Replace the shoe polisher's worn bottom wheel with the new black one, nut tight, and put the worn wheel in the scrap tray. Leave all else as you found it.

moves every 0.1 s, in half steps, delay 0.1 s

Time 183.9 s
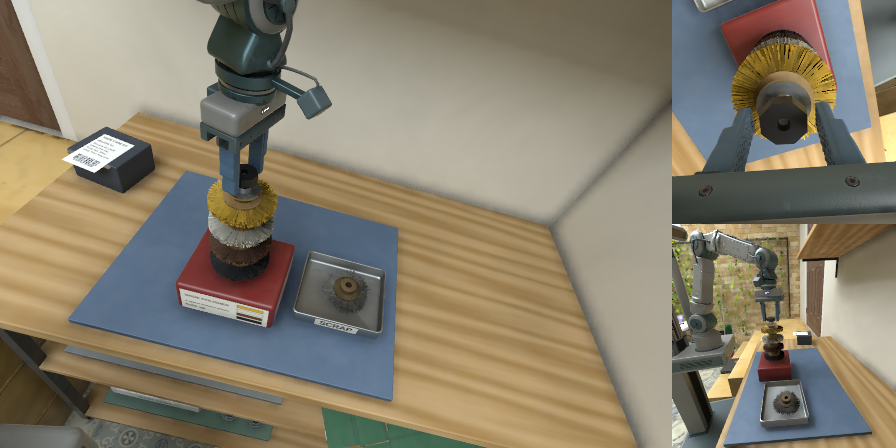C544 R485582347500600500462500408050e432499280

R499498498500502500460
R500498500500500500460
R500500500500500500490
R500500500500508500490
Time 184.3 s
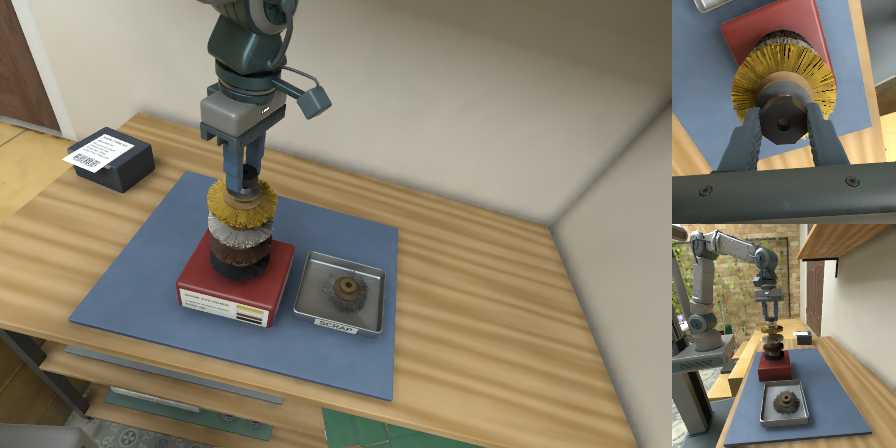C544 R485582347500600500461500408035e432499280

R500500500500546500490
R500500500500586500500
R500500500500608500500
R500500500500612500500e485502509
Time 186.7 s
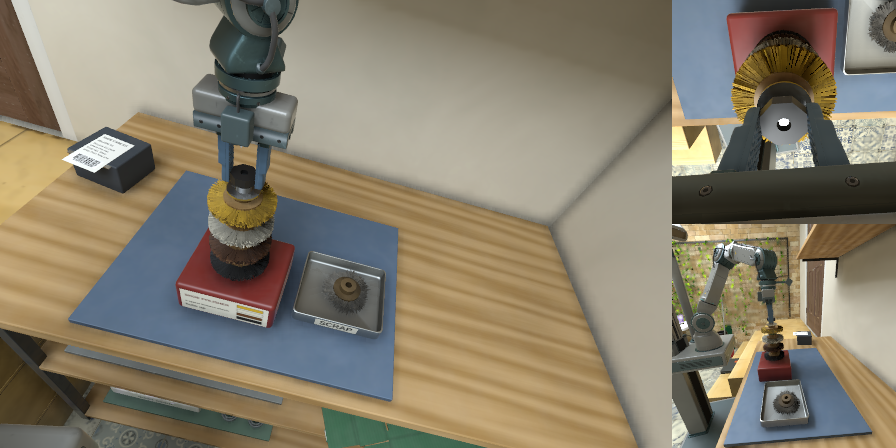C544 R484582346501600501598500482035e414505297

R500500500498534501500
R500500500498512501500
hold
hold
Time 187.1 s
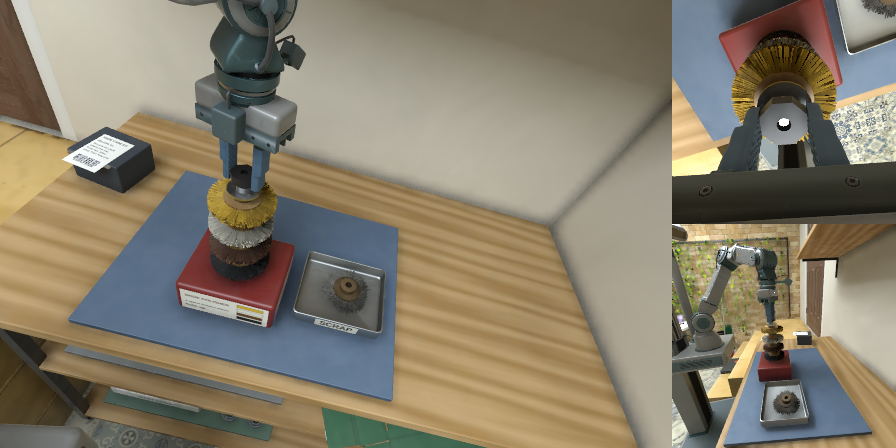C544 R484582346501600501592500461035e411507300

R500500500499500503515
hold
hold
R500500500
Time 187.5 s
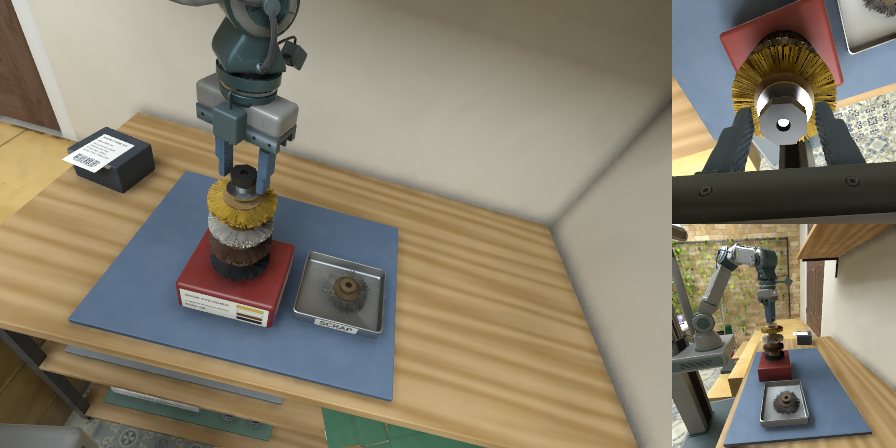C544 R484582347500600500592500461050e411507300

R500500500500474500500
R500500500500432500500
R502498499500400500500
R502498499500390500500
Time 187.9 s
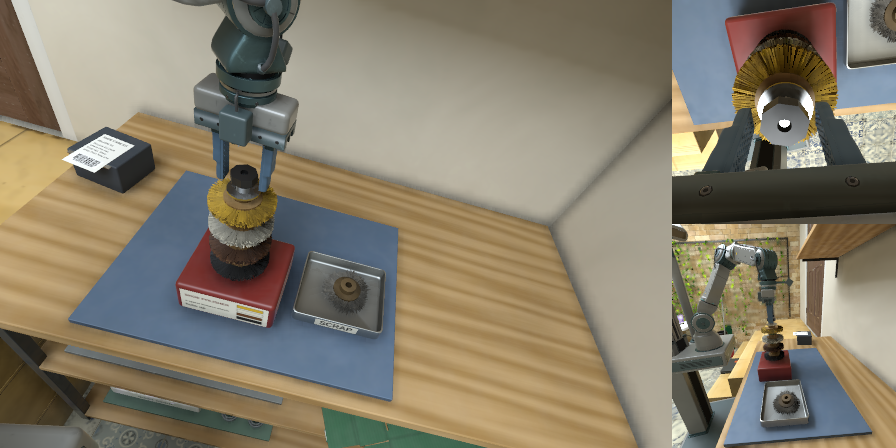C544 R484582347500600500600500492050e413506298

R500500500500388500500
R498500501500388500500
R500500500501388502500
R500500500501388502500
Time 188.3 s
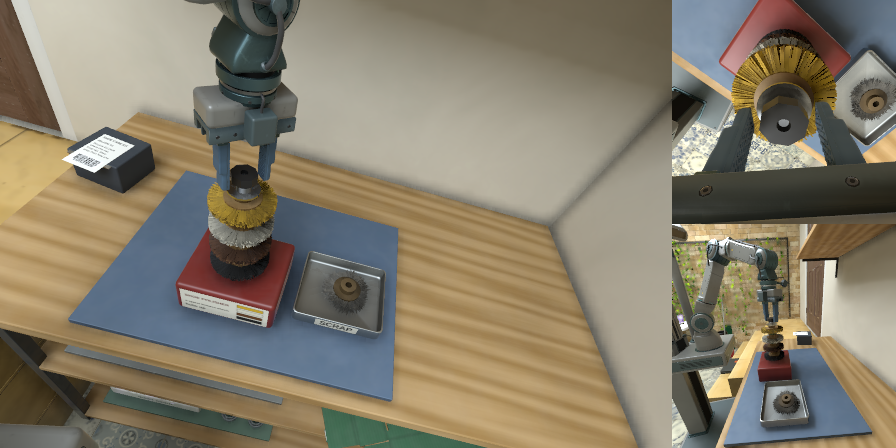C544 R484582347500600500574500568050e419502291

R500500500501388502500
R500498500500388500500
R500498500500388500500
R500500500501388502500
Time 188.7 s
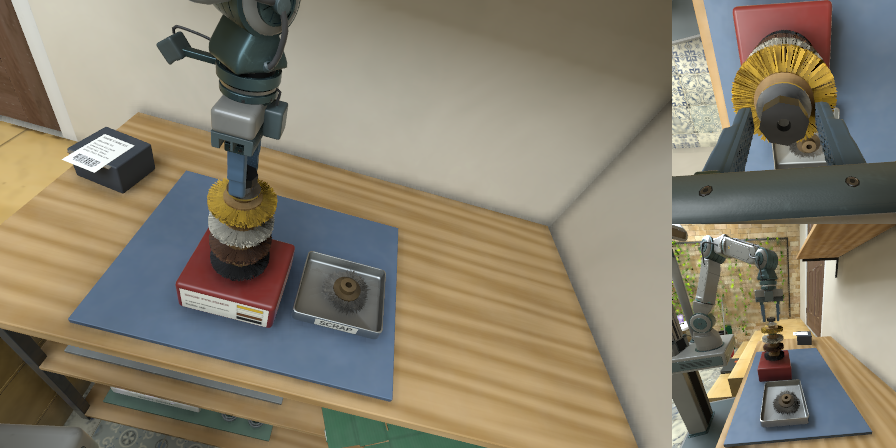C544 R485582347500600500501500600050e424500287

R500500500501388502500
R500500500500388500500
R500500500500388500500
R500500500501390502500e506498494
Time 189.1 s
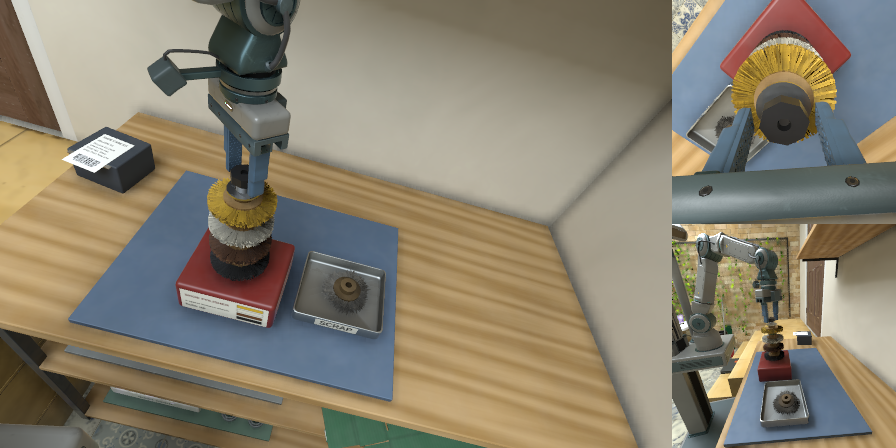C544 R485582347500600500427500569050e428499284

R500500500501390502500
R498500501500388500500
R500500500500388500500
R500500500500388500500
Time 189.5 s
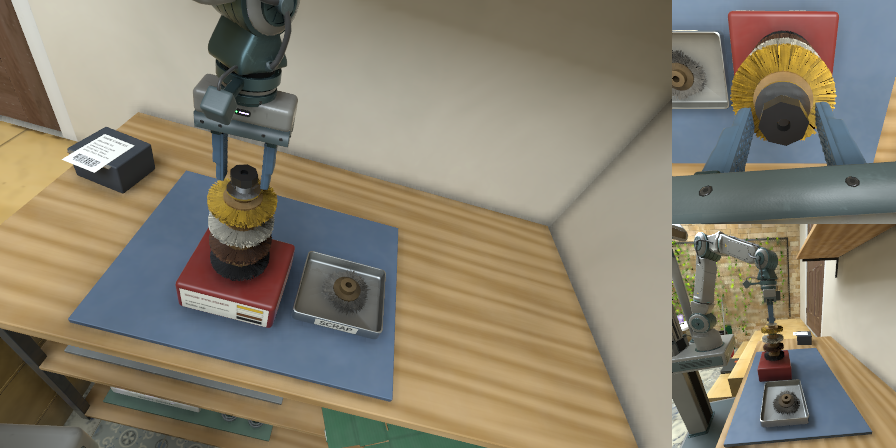C544 R485582347500600500400500494050e429499283

R500500500500388500500
R500500500501388502500
R500500500501400502500
R500500500500422500500
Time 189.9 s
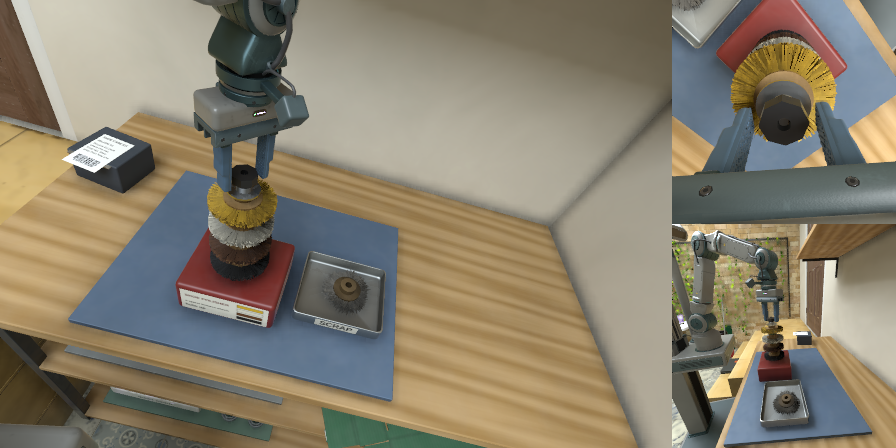C544 R485582347500600500435500424050e432499281

R500500500500452500500
R500498500500478500500
hold
hold
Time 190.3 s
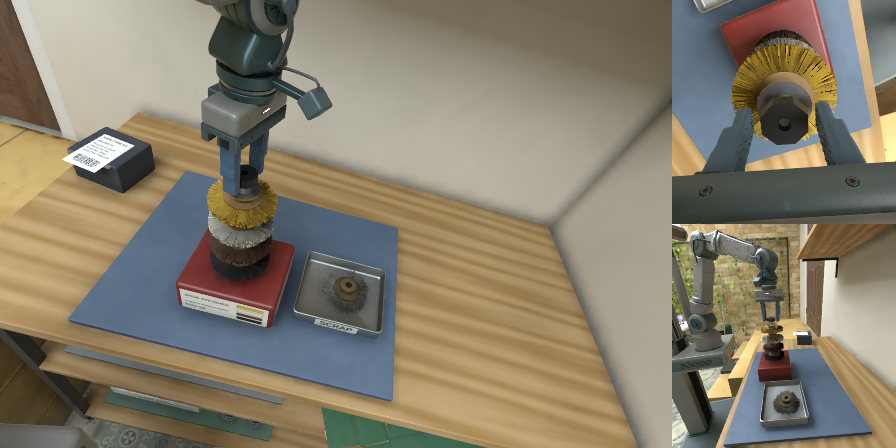C544 R485582347500600500462500408050e433499280

R500500500500502500460
R500500500500502500460
R500500500500500500462
hold
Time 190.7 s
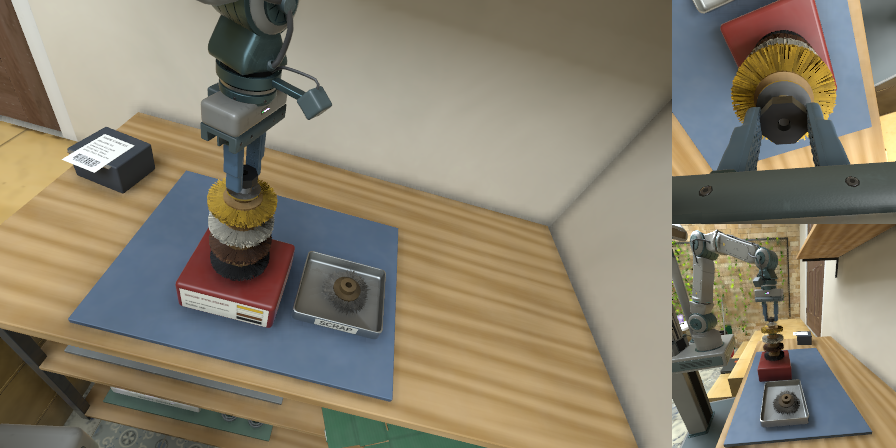C544 R485582347500600500461500408035e432499280

R500500500500522500500
R500502500500564500500
R500502500500594500500
R500502500500604500500
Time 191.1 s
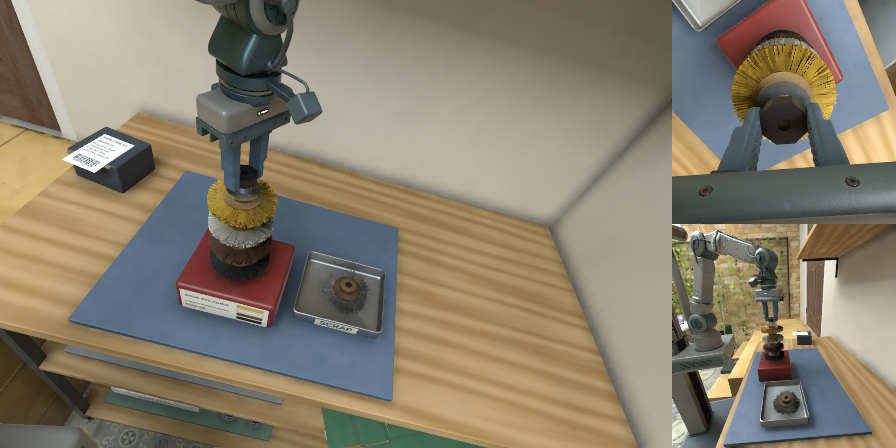C544 R485582347500600500436500423035e432499280

R500502500499604498500
R500502500499604498500
R500502500499604498500e485502509
R500502500499604498500
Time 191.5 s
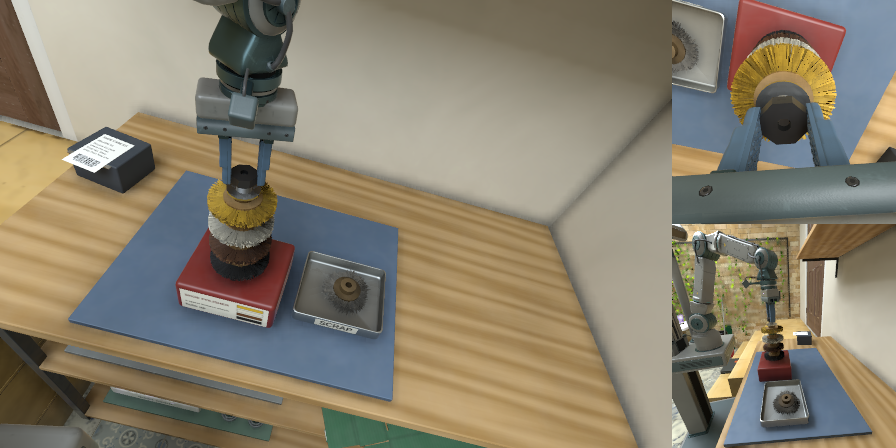C544 R485582347500600500401500489035e431499282

R500502500499604498500
R500502500499604498500
R500502500497604499500
R500502500497604499500
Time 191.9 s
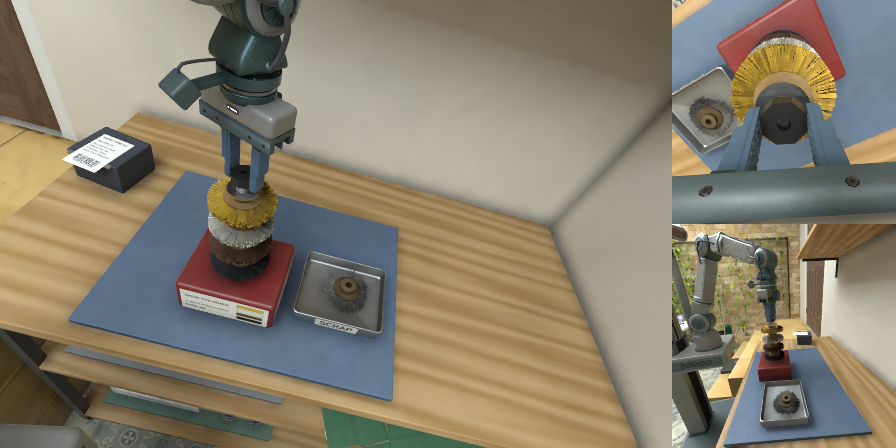C544 R485582347500600501420499560035e428499283

R500502500497604499500
R500502500497604499500
R500502500497604499500
R500502500497604499500e479508520
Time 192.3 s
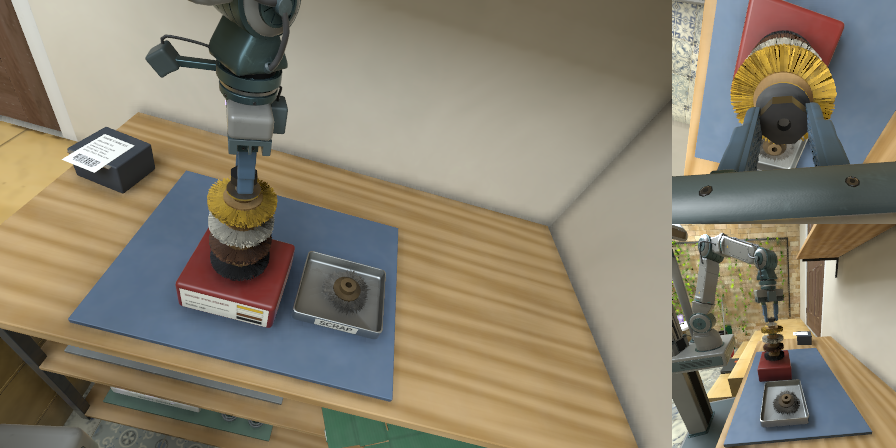C544 R485582347500600501494499600035e425500286

R500502500497604499500
R500502500497606499500
R500502500497606499500
R500502500497604499500
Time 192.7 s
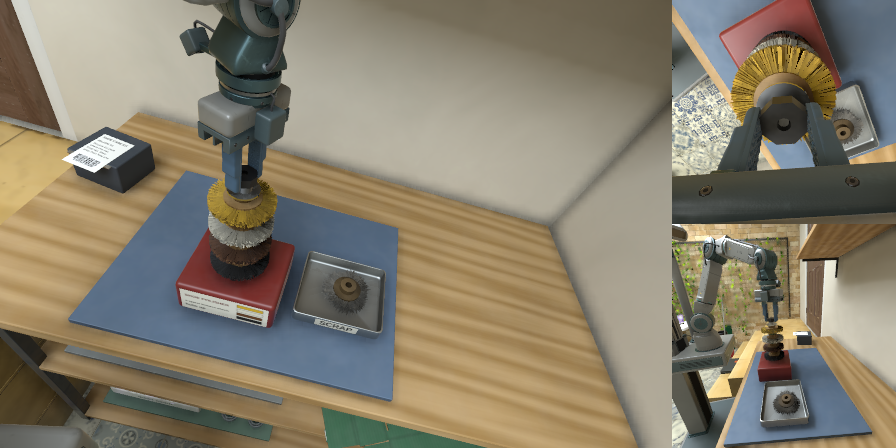C544 R485582347500600501557499582035e422501288

R500502500498592501500
R500502500498574501500
R500502500498550501500
R502502499498526501500
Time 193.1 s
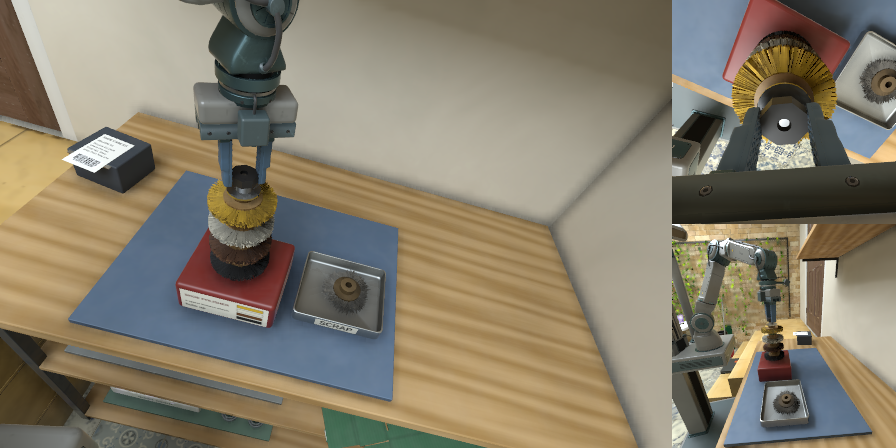C544 R484582347500600501593499537036e418503292

hold
hold
R500500500500506500515
hold
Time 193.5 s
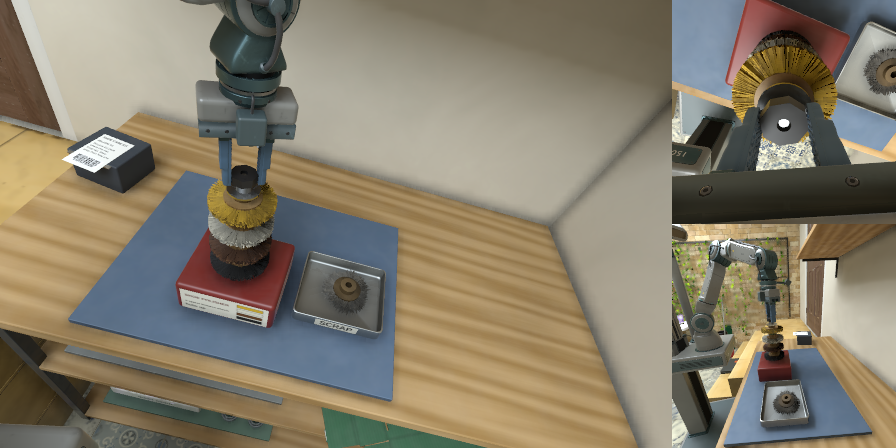C544 R484582347500600500595500531036e418503293

hold
hold
R502496499500500500540
R502476499500500500540
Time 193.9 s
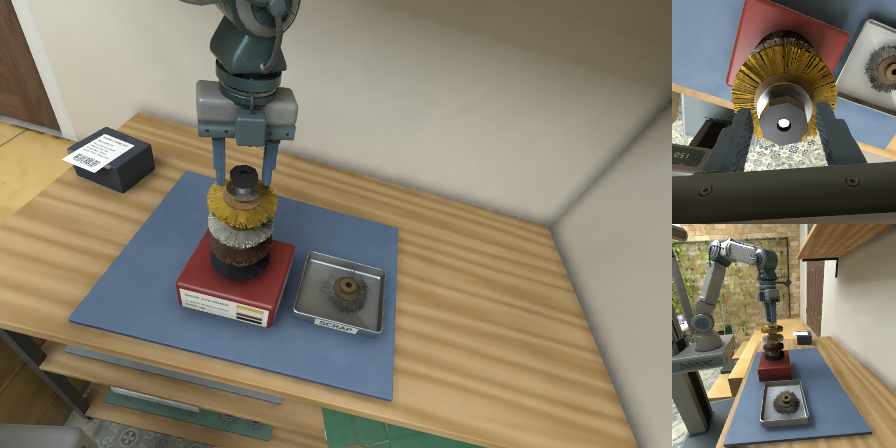C544 R484582347500600500596500529065e418503293

R498452497500500500530
R489434486e494484468
R478426469
R467434450
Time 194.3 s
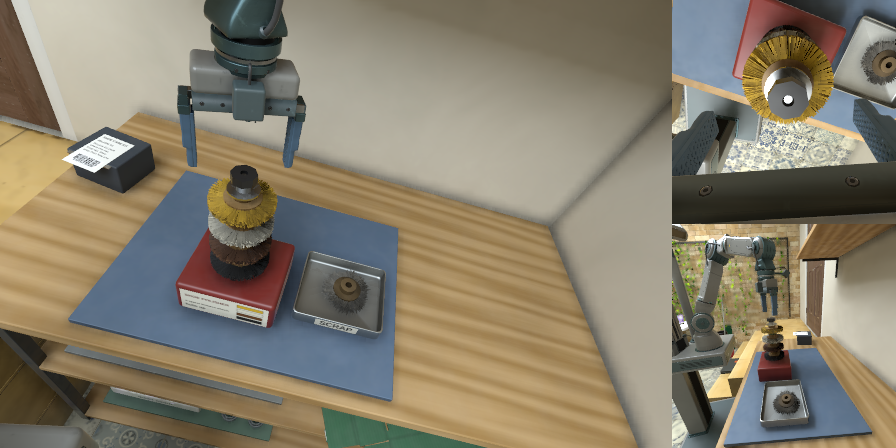C544 R483571345500600500596500529110e417501289

R461448437
R466468446
R477480463
R487492482
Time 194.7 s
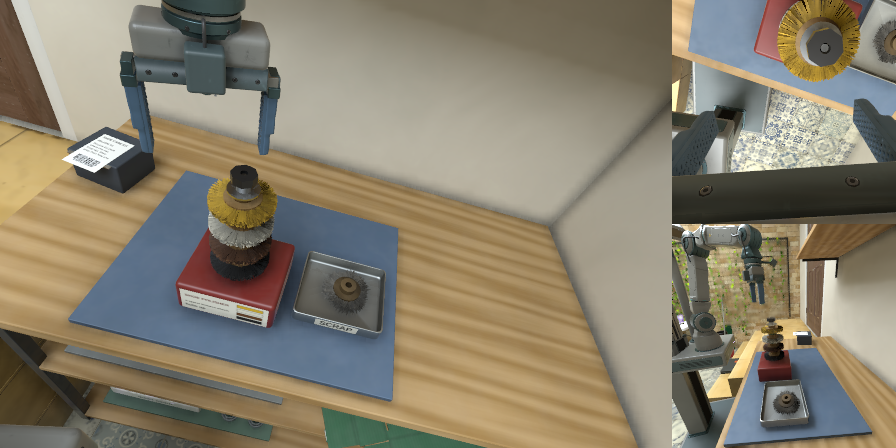C544 R476562333500600501596500529110e420494267

hold
hold
hold
hold
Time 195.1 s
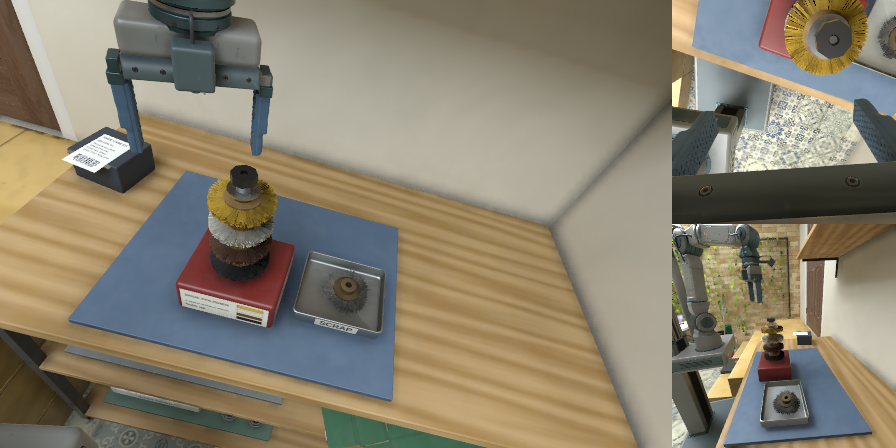C544 R475561332500600500596500529110e425494260

hold
hold
hold
hold
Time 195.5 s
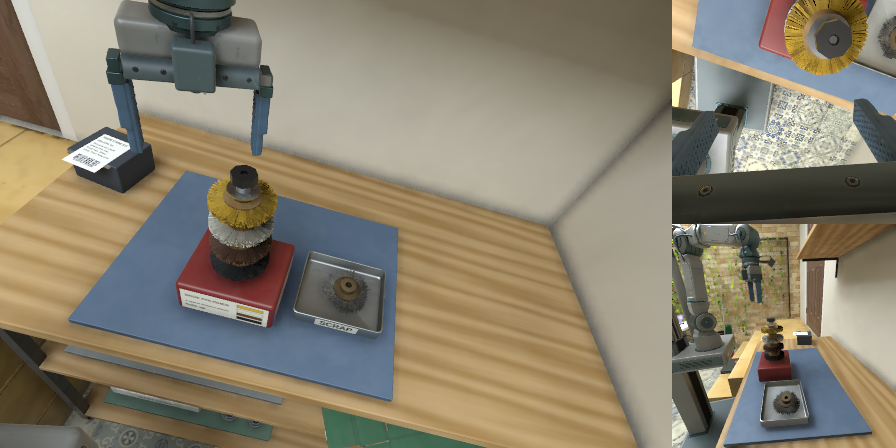C544 R475561332500600500596500529110e424494260

hold
hold
hold
hold
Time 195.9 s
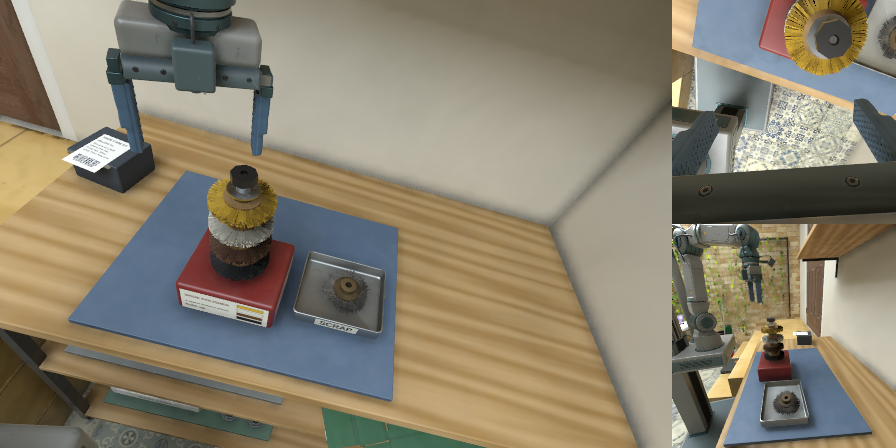C544 R475561332500600500596500529110e424494260

done
